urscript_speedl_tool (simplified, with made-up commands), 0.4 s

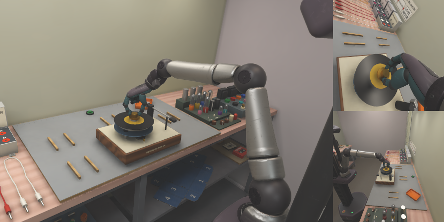R -88 462 982, 0 100 1, -100 0 6, 26, tips 16 26 124, 23 68 125, 6 66 124, -10 42 56, -22 42 51. Base. Camera 637, 4 41 91, 99 -11 0

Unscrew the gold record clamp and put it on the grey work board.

speedl(in_tool([0.043, -0.048, -0.001, 0.00, 0.00, 0.00]), a=5)
rq_move(178)
set_thumb([0.000, 0.000, 0.000])
set_index([0.000, 0.001, 0.003])
set_middle([0.000, 0.005, 0.003])
set_ring([0.000, -0.002, 0.015])
set_little([-0.001, -0.001, 0.007])
set_base([0.000, 0.000, 0.000])
